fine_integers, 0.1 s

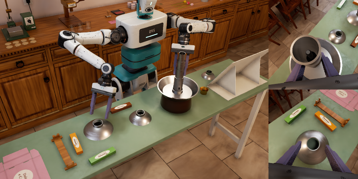R 370 -554 95, 26 -44 -86, -87 -50 0, 82. L 486 -67 239, 32 -37 -87, -76 -65 0, 48. Base. Camera 1307 -1021 1017, -64 49 -59, 60 80 0
37033,-55440,9521,24226,-13985,6701,8215,48646,-6682,23930,25867,-11944,6848,4787,0,0,0

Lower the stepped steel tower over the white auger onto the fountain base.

37025,-55446,9529,24225,-13986,6706,8215,48661,-6685,23551,25864,-11944,6863,3778,-20,7,-2
